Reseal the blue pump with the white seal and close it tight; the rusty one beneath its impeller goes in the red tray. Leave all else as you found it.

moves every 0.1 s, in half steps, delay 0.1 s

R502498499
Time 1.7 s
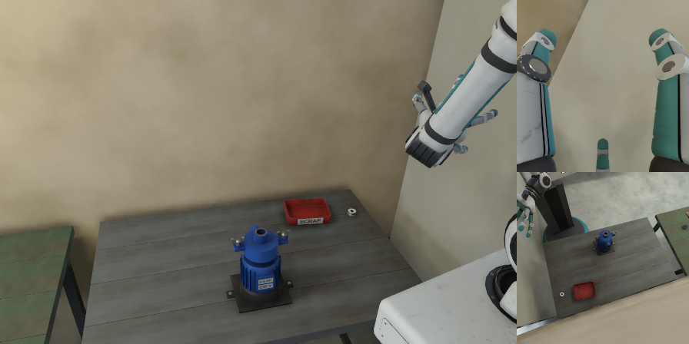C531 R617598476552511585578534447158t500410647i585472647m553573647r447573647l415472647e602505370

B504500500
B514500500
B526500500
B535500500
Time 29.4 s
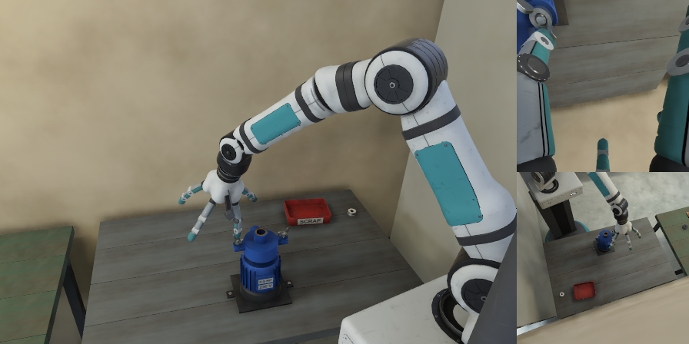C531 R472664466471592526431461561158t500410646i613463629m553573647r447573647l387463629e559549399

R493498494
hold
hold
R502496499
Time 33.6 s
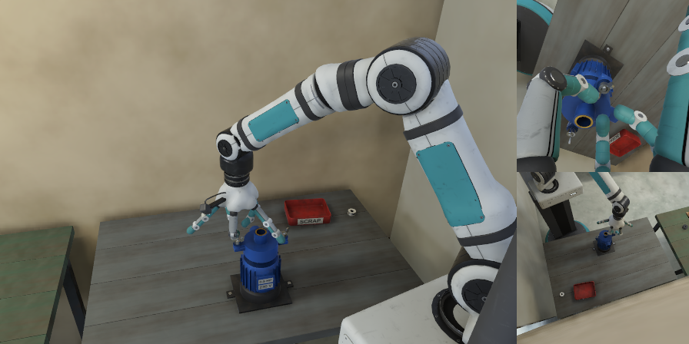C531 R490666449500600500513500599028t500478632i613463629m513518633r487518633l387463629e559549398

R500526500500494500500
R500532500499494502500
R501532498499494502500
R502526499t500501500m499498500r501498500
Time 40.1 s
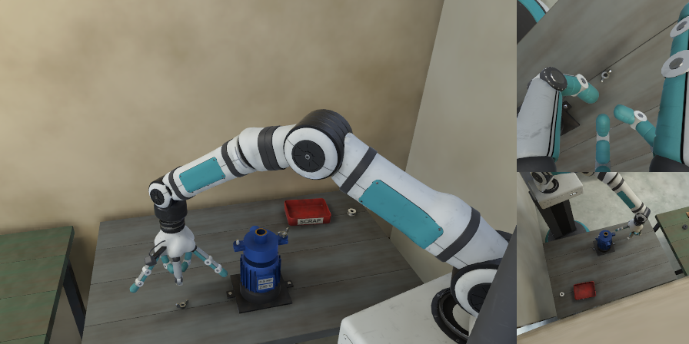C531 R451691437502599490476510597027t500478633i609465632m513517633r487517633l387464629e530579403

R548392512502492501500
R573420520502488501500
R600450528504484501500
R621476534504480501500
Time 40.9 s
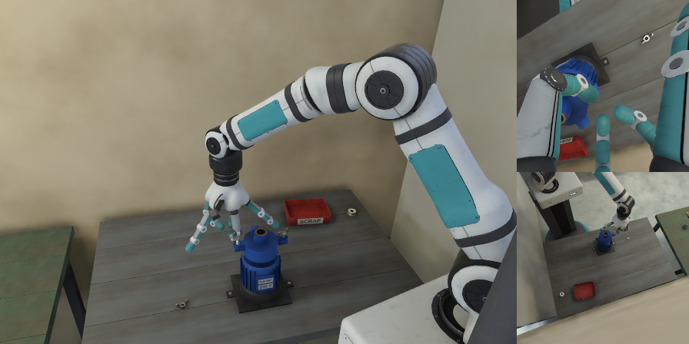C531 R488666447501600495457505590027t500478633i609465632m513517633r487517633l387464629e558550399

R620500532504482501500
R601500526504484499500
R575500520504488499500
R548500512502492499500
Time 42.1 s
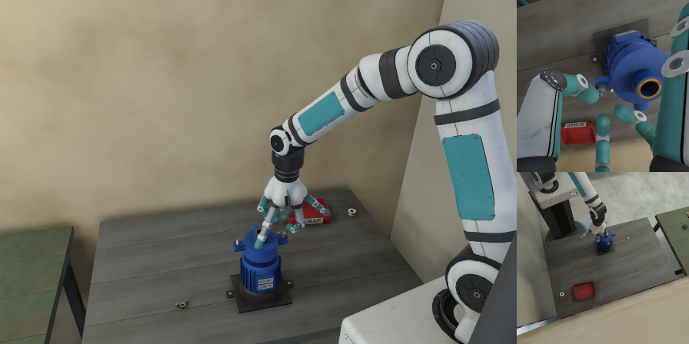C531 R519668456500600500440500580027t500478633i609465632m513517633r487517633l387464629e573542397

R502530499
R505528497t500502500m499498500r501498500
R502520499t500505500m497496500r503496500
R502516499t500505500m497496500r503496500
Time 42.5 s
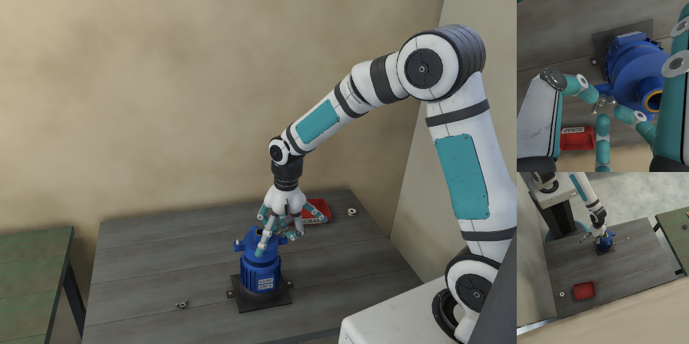C531 R519675456500600500439500580026t500479633i609465632m513517633r488517633l387464629e571544400

Rt500505500m497496500r503496500
Rt500505500m496496500r503495500
Rt500505500m497496500r503495500
Rt500500499r501499499
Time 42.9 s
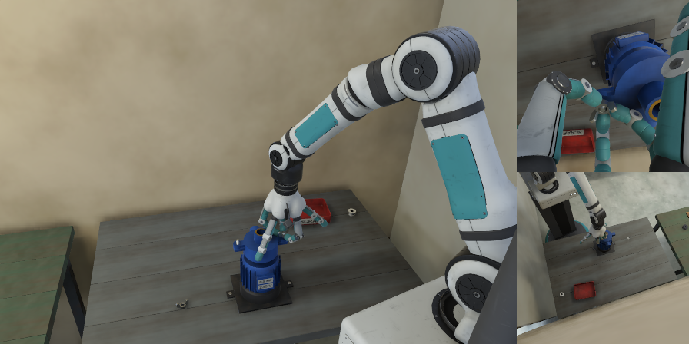C531 R519677456500600500439500580015t500485633i609465632m509513633r491513633l387464629e570545401

Rt500501498i502499498m499499498r501499498l502500502
Ri501499499l503501503
R502500499i501500499m500499498
Ri501500499
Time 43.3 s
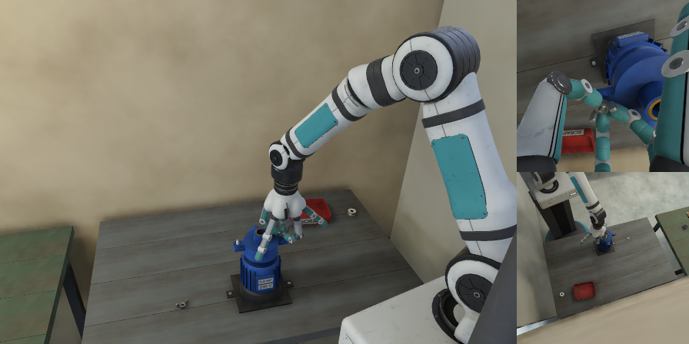C531 R519677456500600500439500580014t500485633i609464633m509512633r491512633l389464631e570545401

hold
hold
R502496499500486500500
R502492499500476500500
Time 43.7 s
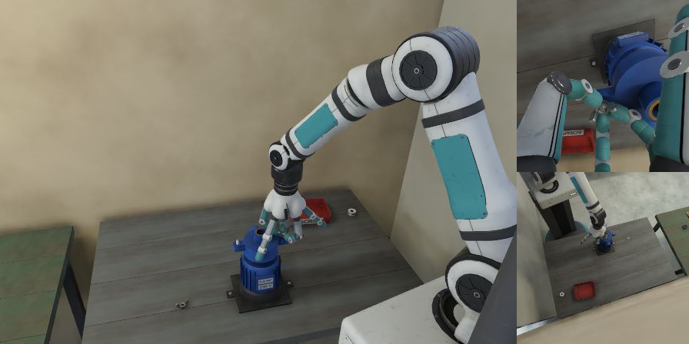C531 R519677456500600500439500580014t500485633i608465634m509512633r491512633l390465632e570545401

R502480499500476500500
R502468499500480500500
R500454500
R494448500
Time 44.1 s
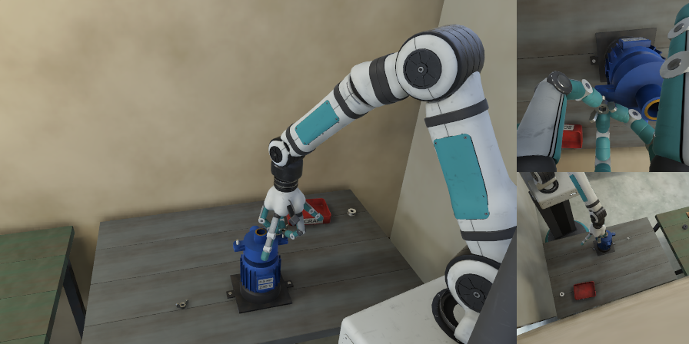C531 R519672456500600500426500568014t500485633i607465634m509512633r491512633l390465632e572543398

R475458499499506502500
R455476497498512499500
R426490497496518499500
R403498496496524499500
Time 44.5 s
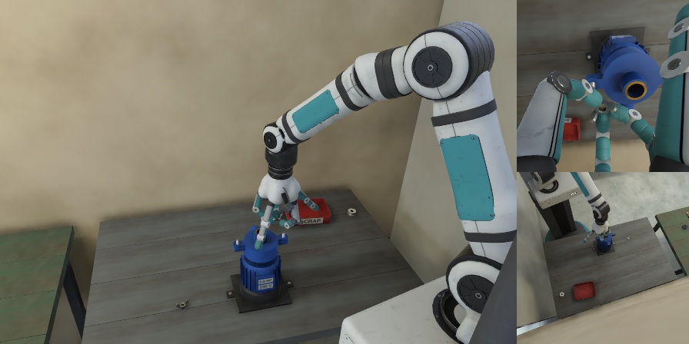C531 R514665456500600500429500571014t500485633i607465634m509512633r491512633l390465632e571543397

R385500495496528499500
R375498494494530498500
R370496495494530498500
R370498495496530499500
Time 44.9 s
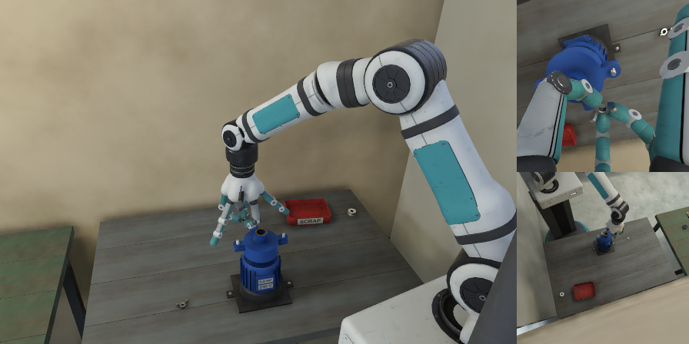C531 R489665455502600496444504583014t500485633i607465634m509512633r491512633l390465632e557552402

R374504496496530499500
R380514496496530499500
R397538496496526499500
R420562497498520501500
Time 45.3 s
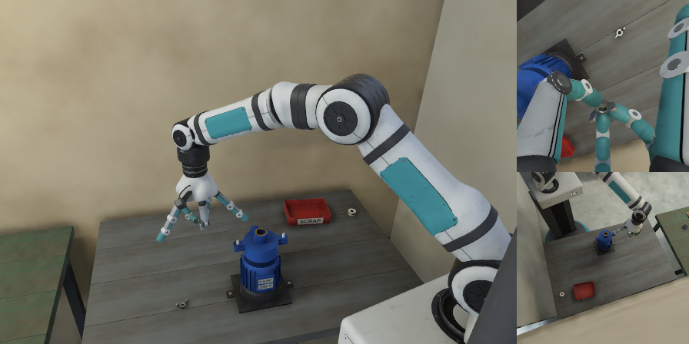C531 R462667454503600492465509593014t500485633i607465634m509512633r491512633l390465632e540568407

R448590499498512501500
R471612500499506502500
R487626500
R496628499501502502500
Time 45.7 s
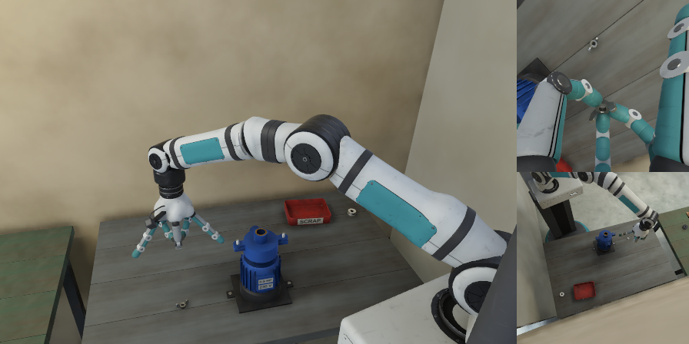C531 R448689454503599490475511596014t500485633i607465634m509512633r491512633l390465632e528592411

R498624499
R500614500
R500592500
R502568501
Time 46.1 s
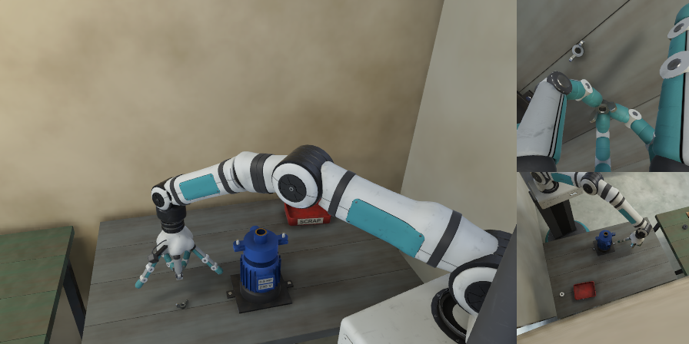C531 R447712454503599490476510596014t500485633i607465634m509512633r491512633l390465632e525605413

R502544499
R504526499
R502510499500500500500
hold
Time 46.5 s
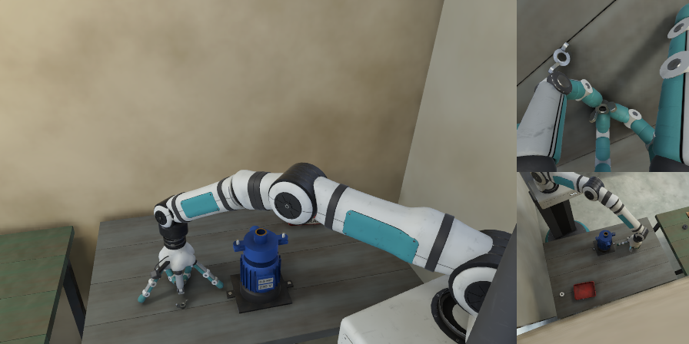C531 R447723454502599490475510596014t500485633i607465634m509512633r491512633l390465632e524614413

hold
Ri501499499m500500499r500499499
Rt500501500i501500500m499500500r500499500
Rt500499500m500501500r500501500
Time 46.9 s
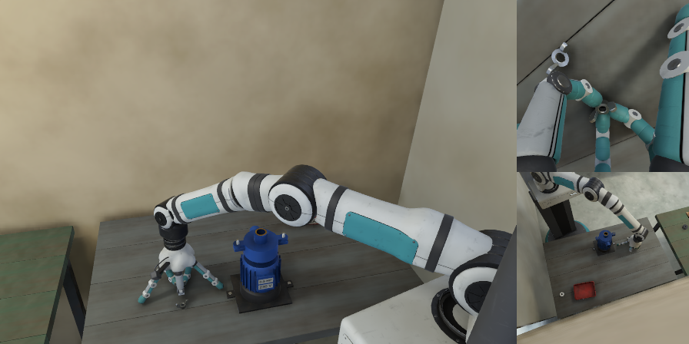C531 R447724454503599490476510596014t500485633i607465634m509512633r491512633l390465632e524614414

hold
Rt500499500i499500501m501501500r499501500
Rt500499500i500499500r499502500
Rt500496499i500500501m503503500r497503500
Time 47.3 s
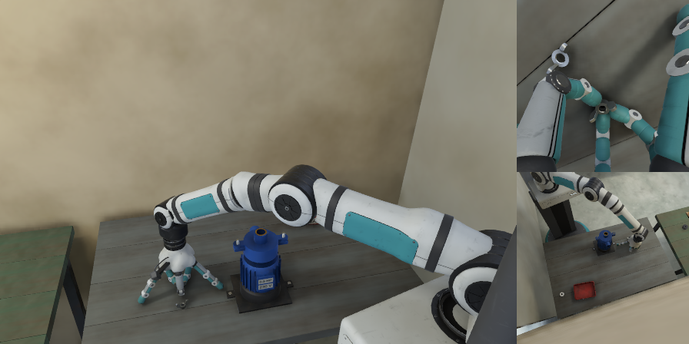C531 R447724454503599490476510596016t500483633i608465634m509513633r491513633l390465632e524614413

Rt500495499i502500499m504505500r496506500l499500499
Rt500496500i504499497r497504500l498499498
Ri505498496m502503500
Rl497499497
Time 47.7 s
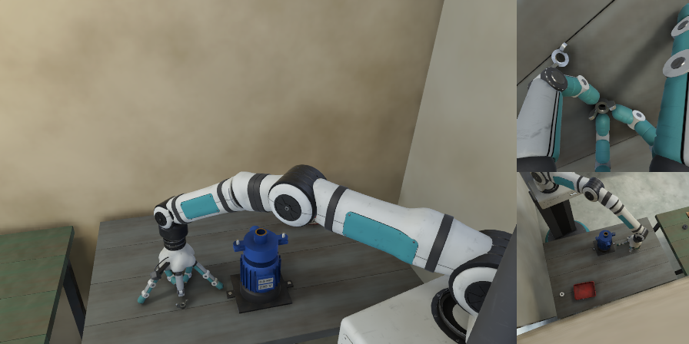C531 R447724454503599490476510596025t500479632i609465633m512516632r488517632l390465632e524614414

Ri502499498
hold
R504490499i502499498r500501501l497499497
R504478499
R502462501
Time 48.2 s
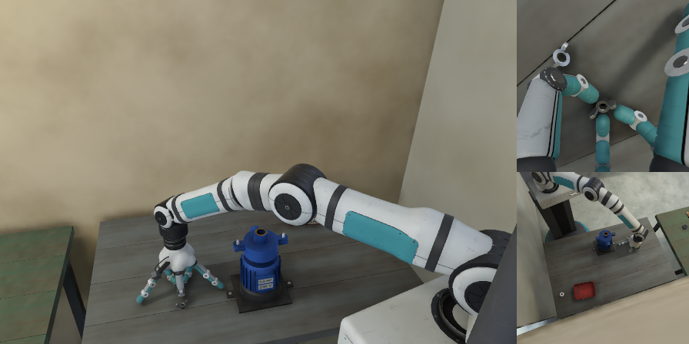C531 R447722454503599490476510596027t500478633i612463630m513517632r487518633l389464631e524613413

R502450499i501500499
R502442499
R502442499
R502454499
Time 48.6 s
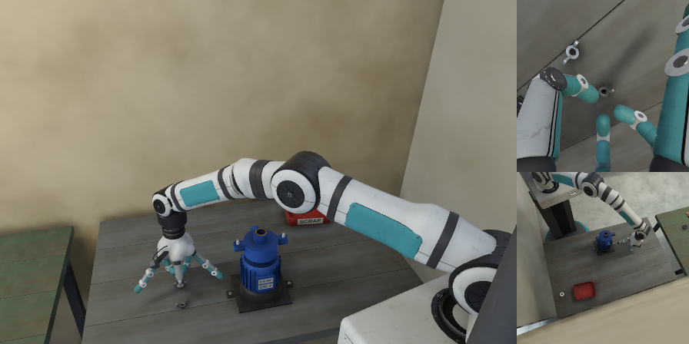C531 R447713454502599490476510596027t500478633i612464630m513517632r487518633l388464630e525606413

R502470499
R502486499
hold
hold
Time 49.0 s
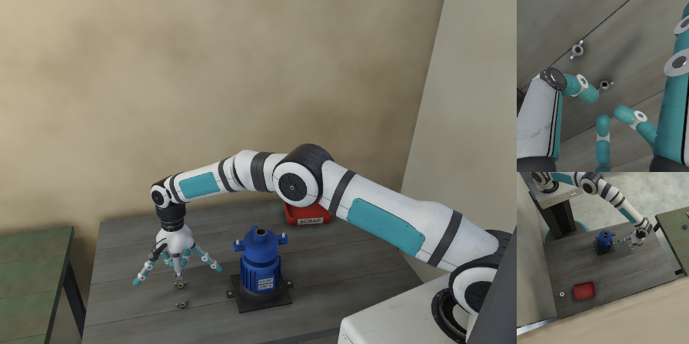C531 R447708454503599490476510596027t500478633i611464631m513517632r487518633l388464630e525602413

Rt500497502i501500499m501502503r498502502l499499499
Rt500483511i495502504m510514512r490513511l506502504
Rt500461517i485505511m524534518r475534517l516505511
Rt500447512i478507513m532544512r468544512l523507514
Rt500450503i482506509m529540503r471540503l520506511
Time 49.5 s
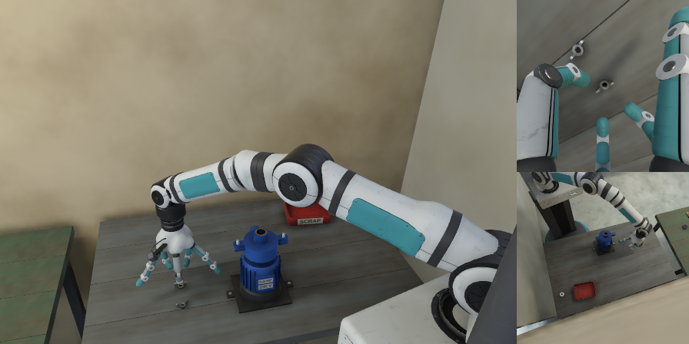C531 R447708454503599490476510596078t500452648i600468640m528538648r472538648l398467637e525602413

Rt500467497m520527497r480527497
Ri496501501l506502503
hold
hold
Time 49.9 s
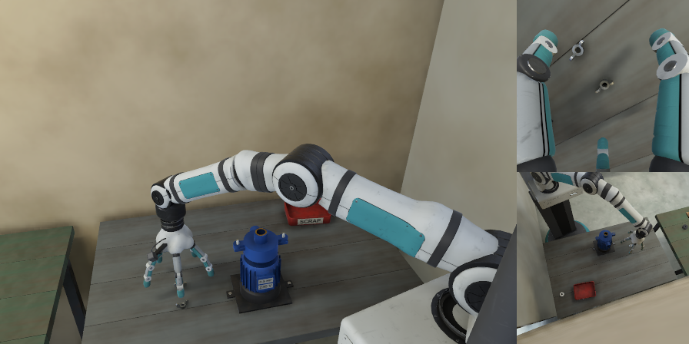C531 R447708454503599490476510596158t500411647i586472646m553572647r447572647l414472646e525602413

R504486499t500508500i496501501m498497500r502497500l505502501
R504472499t500512500i493502500m496494500r504494500l508503500
R506448500t500512500i490503500m494492500r506492500l510503500
R506428500t500508499i490503499m494492499r506492499l510503499
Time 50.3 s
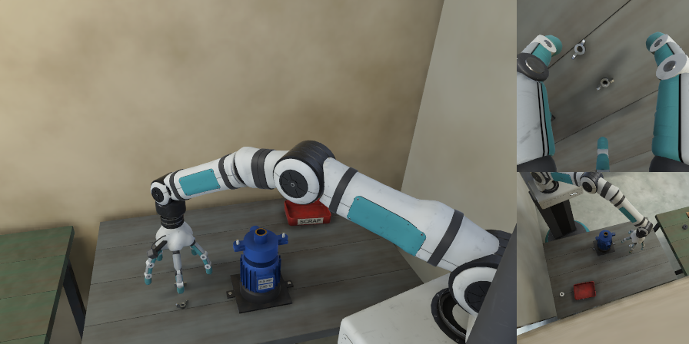C531 R447704454503599490476510596151t500419647i580474647m550568647r450568647l421474647e526600412

R507414498t500506499i490503499m494492499r506492499l510503499
R507410498t500505500i490503500m494492500r506492500l510503500
R509408498t500504500i490503500m494492500r506491500l510503500
R511408499t500505500i489504500m493491500r507491500l511504500
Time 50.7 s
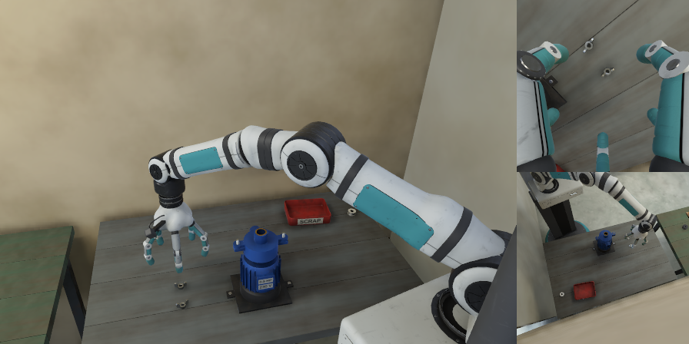C531 R448686454502599490476510596129t500427646i568478646m543558647r457558647l433478646e529590411

R517412499t500506500i489504500m493491500r507491500l511504500
R526416497502500501500t500507500i489504500m493491500r507491500l511504500
R540428497t500508500i489504500m494491500r507491500l511504500
R553440497502500501500t500508500i489504500m493491500r507490500l511504500
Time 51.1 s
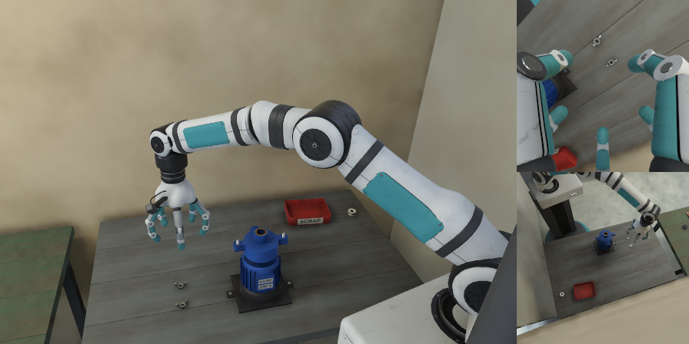C531 R453667454502600491476509597103t500436647i554483647m534546647r466546647l447483646e536575408

R561458497502500501500t500509500i489504500m493491500r507490500l511504500
R566470497504500501500t500509500i489504500m493490500r507490500l511503500
R568484497t500509500i489503500m493490500r507490500l511503500
R568490497502500499500t500510500i488503500m493490500r507490500l511503500
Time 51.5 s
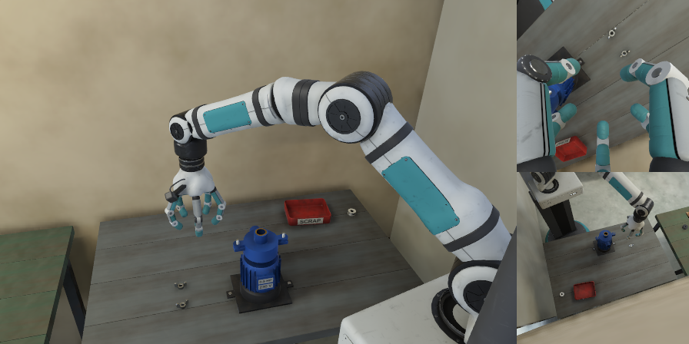C531 R465661454501600493475507597081t500446647i542487647m527537647r474536647l458486646e543564405

R568496497502500499500t500511500i490503500m493490500r507491500l510503500
R568498497504500501500t500511500i495502500m497495500r503496500l504502500
R566498497504500501500t500511500i496501500m497496500r503496500l504501500
R566496497t500511500r501498500
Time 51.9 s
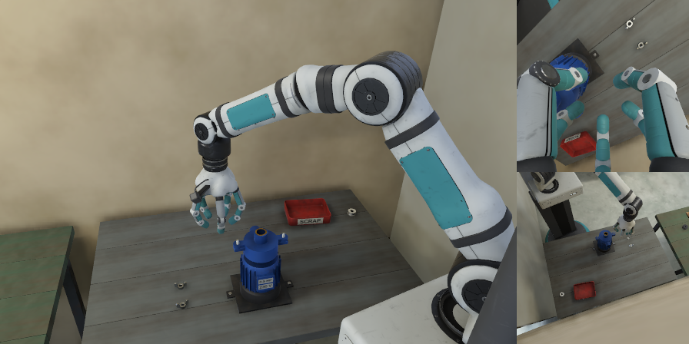C531 R479660453500600496475504597057t500459647i532490647m520528647r480528647l468490646e552555402

R565498499502500501500t500503499i493502498m495493498r505493498l507502498
R565498499504500501500t500501500i499500500m499499500r500499500l501500500
R566498497t500502500
R566498497504500499500t500504499i496501499m498497498r502497498l503501499
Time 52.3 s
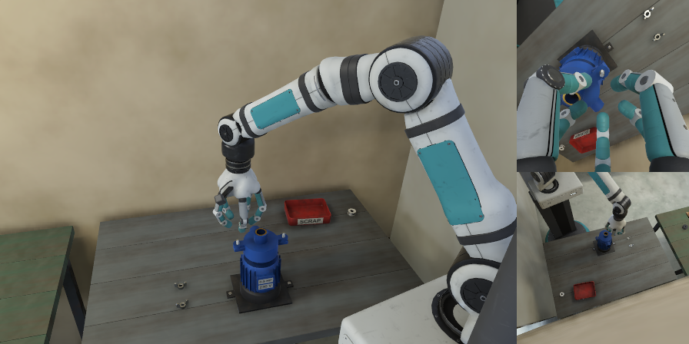C531 R494660453500600498475502597048t500465646i529490646m518524647r482524646l471490646e563547398

R561504497t500510496i487505494m492489494r508489494l513505494
R552512499502500501500t500501500i502500500m501502500r499502500l499500500
R534526498
R517536499
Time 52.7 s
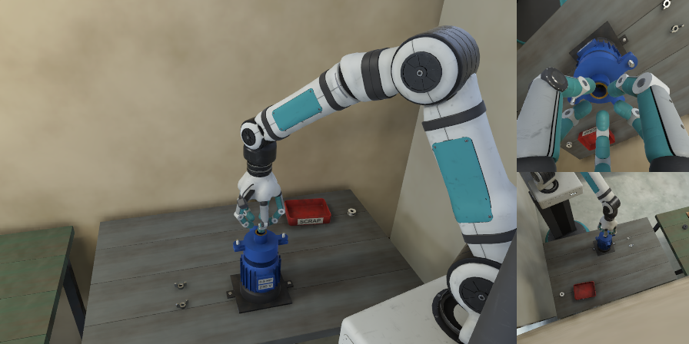C531 R504662453499600500475500597037t500470645i524492644m515520644r485520644l476492644e568544396

R506540500
R504536499t500500501i500500501m500499501r500500501l500500501
R504528499t500504501i496501501m498497501r502497501l503501501
R502522499t500504500m497496500
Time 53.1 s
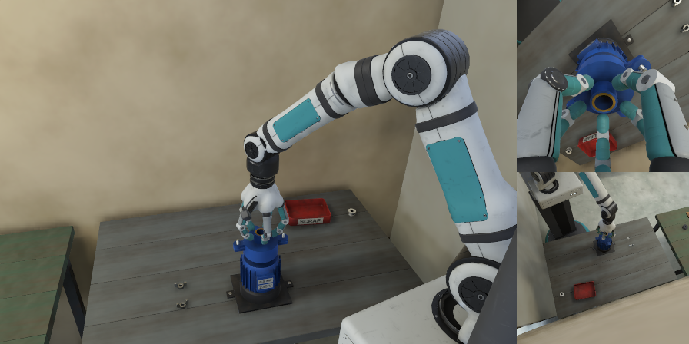C531 R505671453500600499475501597047t500468647i530490647m518525647r481526647l471490646e566546399

R502512499t500505500i495502500m497495500r503496500l505501500
Rt500506500i494502500m496495500r504495500l505502500
Ri494502500m497496500r504495500l505502500
Rt500505500i494502500m499499500r504495500l505502500
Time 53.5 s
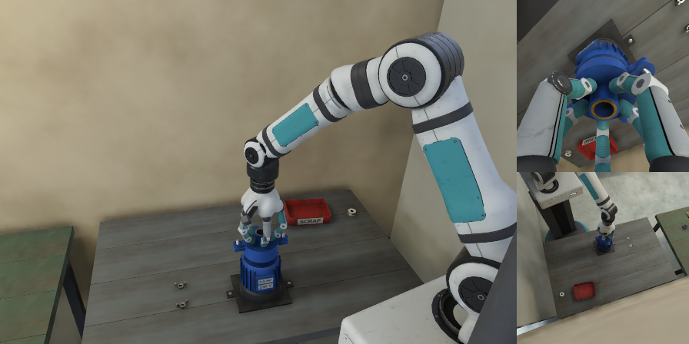C531 R505673453500600500475500597035t500475647i524492647m515521647r485521647l476492647e564547400

Rt500506500i499500499r501499499l505502500
Rt500502499i497501498m498497498r502497498l502500499
Rt500507496i488504494m492489494r507490494l510503495
Rt500512493i480506490m487483489r512483490l517505490
R502496499i481506491m488484491r511484491
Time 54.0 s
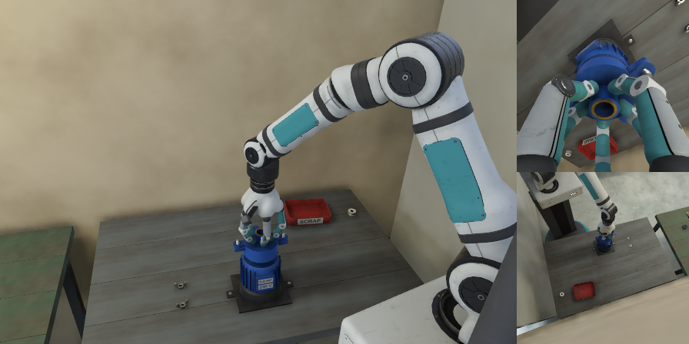C531 R505673453500600499475500597031t500477647i523493647m515520647r486519647l479493647e564547400

R502488499i482506491r511486491l515505491
R502480499i482506490m488484490r512485490l516505491
R502470499502502501500t500514493i479507489m487483489r514483489l518506490
R504464499t500515492i477507487m486481487r515482487l520507488
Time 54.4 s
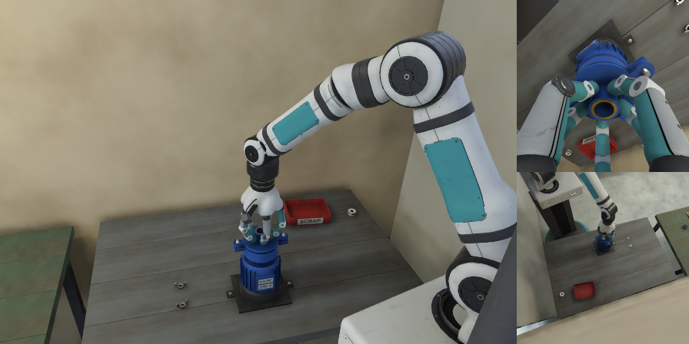C531 R505672453500600500476500597030t500478646i522493647m514519647r486518647l479493646e565546399

R504452499t500516491i476508486m485480486r516481486l521507487
R508448500
R524460505
R547478510
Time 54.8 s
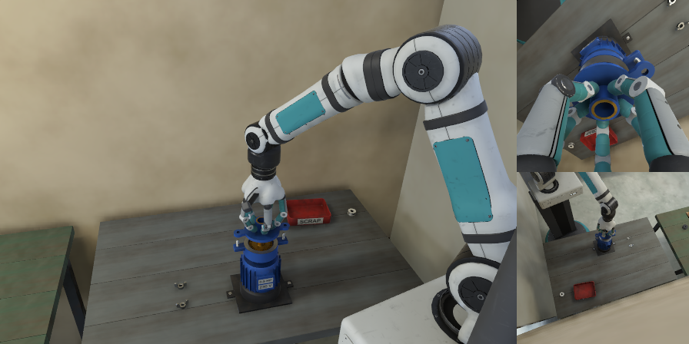C531 R506663453500600500476500597030t500478646i522493647m514519647r486518647l480494646e568544396

R574488518
R595494524
R615500528
R625508529
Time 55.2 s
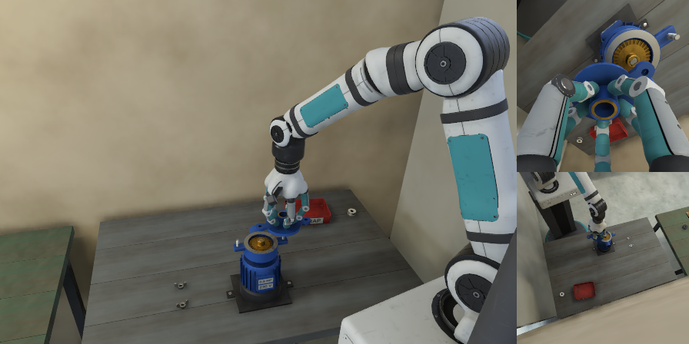C531 R525662458499600500476500597030t500478646i522493647m514519647r486518647l480494646e578540394

R617528527
R601556524
R578586519
R559608513
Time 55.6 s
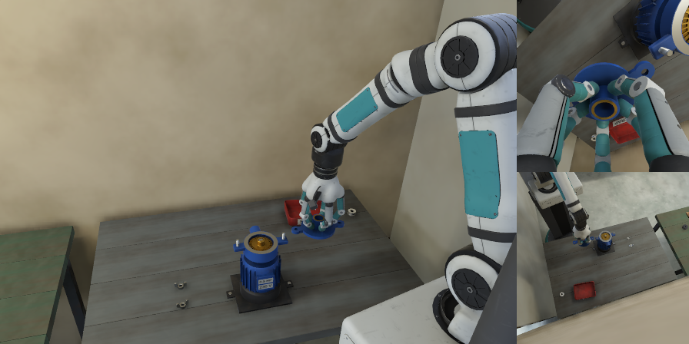C531 R545671463499600500476500597030t500478646i522494647m514519647r486518647l480494646e583539396

R543622509
R534626506
R526618504
R520606502t500515492i476507486m484480486r517482487l520507488
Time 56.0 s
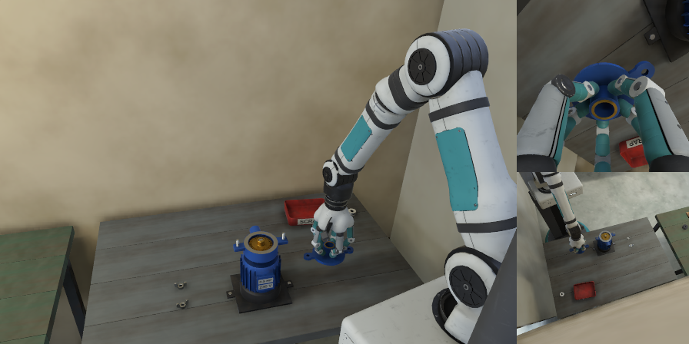C531 R554698465500600500476500597030t500478646i522494647m514519647r486518647l480494646e579548412

R512584502
R504562499
R501538498
R501520498
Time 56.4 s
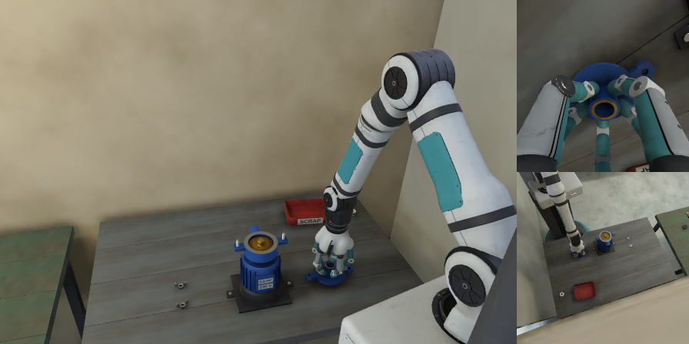C531 R555716465500600500476500597030t500478646i522493647m514519647r486519647l480494646e573561427

R502506499
hold
hold
R501500498t500511494i481506490m488485490r513486490l516505491
Rt500504498i493502497m496495497r505495497l506502497
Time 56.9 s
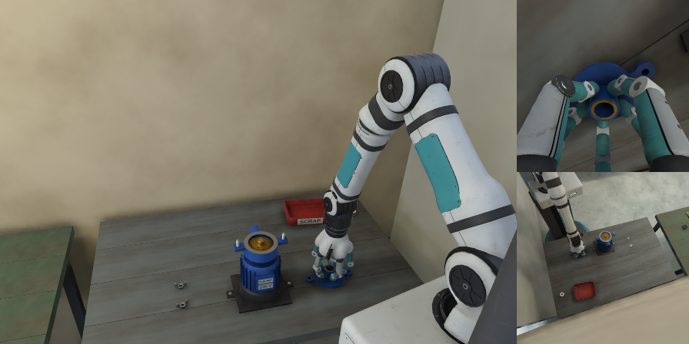C531 R555717465499600500476500597030t500478646i522493647m514519647r486519647l479494646e573561427

Rt500499500i501500500m500501500r500501500l499500500
R502500499
Rt500499500i501500500m500501500r500501500
Rm501500500l500500499
Rt500497500i502499500m502502500r499502500l497499500
Rt500493500i507497499m504505499r496505499l493497500
Rr496505499l493497500
Ri504498499m501503499l495498500
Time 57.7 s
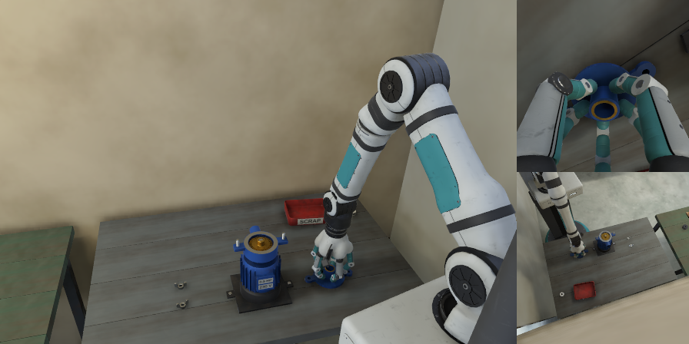C531 R555717465500600500476500597039t500473646i526492647m517523647r484522647l475492646e573562427

Rm500501500r499501500
hold
Rm500499500
hold
R502496501
R502488501
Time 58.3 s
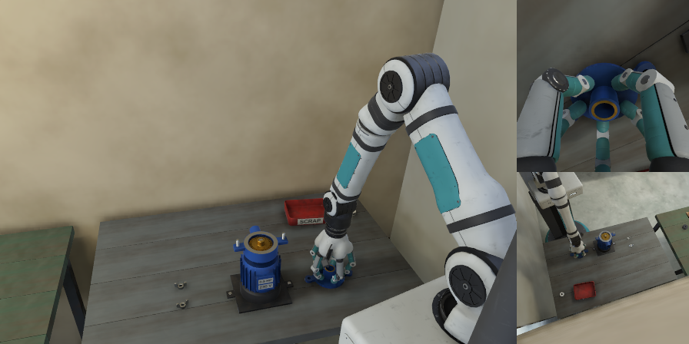C531 R555717465500600500476500597046t500469647i530490646m519525646r482525646l470490646e573562427

R502476499
R502456499
R499434498
R490410497
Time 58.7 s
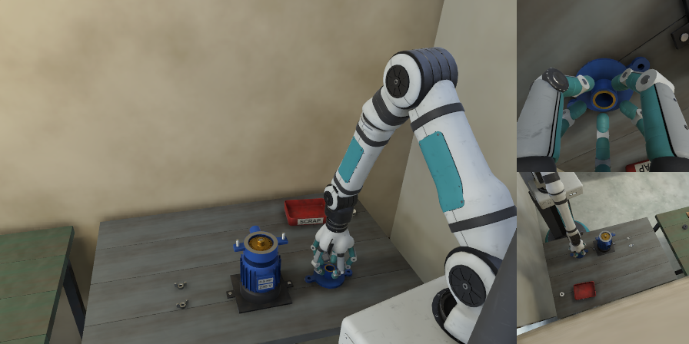C531 R556711465500600500476500597046t500469647i530490646m519525646r482525646l470490646e574558424

R479392494t500502500i499500500m499499500r501499500l501500500
R471380491t500505500i496501500m497496500r503496500l504501500
R464374489
R450380485t500505500m497496500r503496500l504501500
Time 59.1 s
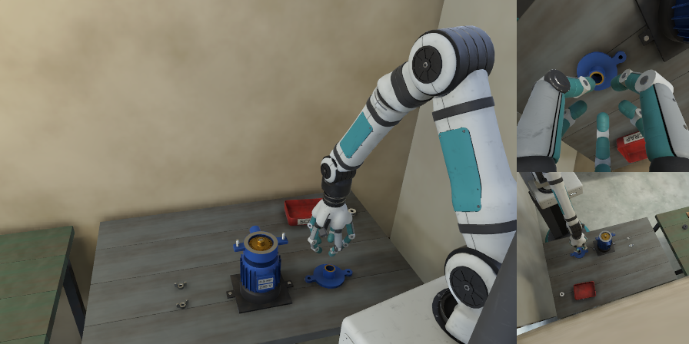C531 R550687464500600501476499597041t500472647i528491646m517523647r483523647l472491646e579546410

R434392482i496502500l504501500
R413418478t500502499i498501499m498498499r502497499l502501499
R393444474t500501500i500500501m499499500r501499500l500500501
R384472470i501500500l500501500
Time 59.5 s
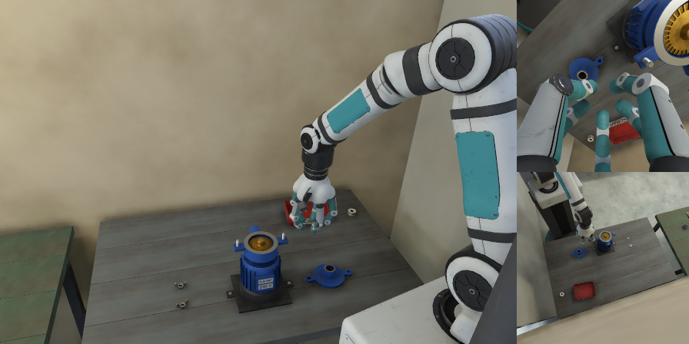C531 R534667460500600501476499597033t500476646i524492646m515520646r486520646l476492646e581540396

R384492470t500501499i498501499m499498499r501498499l502501499
R399502474t500499500i498501500m500500501r500501500l501501500
R421502479r500501500
R448500485t500499501m500501501r499501501l500500501
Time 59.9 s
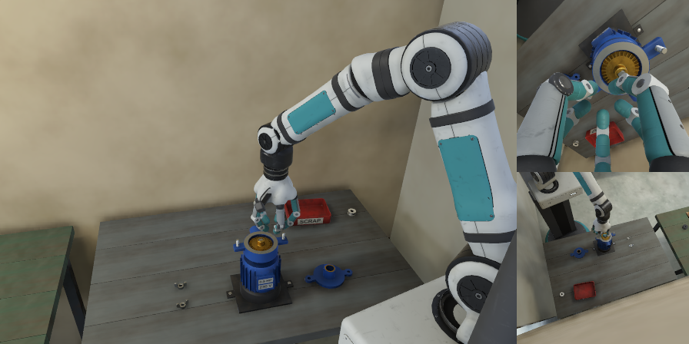C531 R511665454500600500476500597032t500476646i524493646m514519646r486519646l477493646e571543396

R471498491
R488498497
hold
R502498499
